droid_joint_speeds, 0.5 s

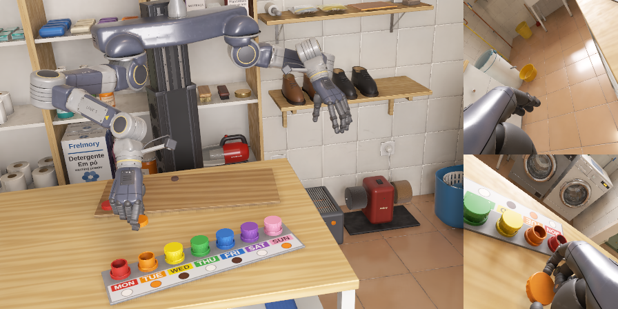R joints 58 96 -103 83 63 -58 64, 591 -379 48, 0 0 -100, 88 -47 0, 23, tips 16 20 107, 17 72 108, 6 45 63, -10 43 56, -22 42 51. L joints 71 74 -71 116 60 -85 37, 463 278 112, 0 0 -100, -100 1 0, 96, tips 15 12 123, 21 -106 124, 4 -106 125, -13 -107 122, -28 -104 102. Torso joints 546. Base. Camera 1666 -649 691, -82 41 -40, 47 88 -7

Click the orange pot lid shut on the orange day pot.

[-0.45, -0.20, 0.20, -1.11, 0.54, 0.25, -1.30, 0.92, 0.000, 0.000, 0.000, 0.000, 0.000, 0.000, 0.000, 0.000, 0.000, 0.000, 0.000, 0.000, 0.000, 0.000, 0.000, 0.00, 0.00, 0.00, 0.00, 0.00, 0.00, 0.00, 0.00, 0.000, 0.000, 0.000, 0.000, 0.000, 0.000, 0.000, 0.000, 0.000, 0.000, 0.000, 0.000, 0.000, 0.000, 0.000, 0.000, 0.000, 0.000, 0.000]
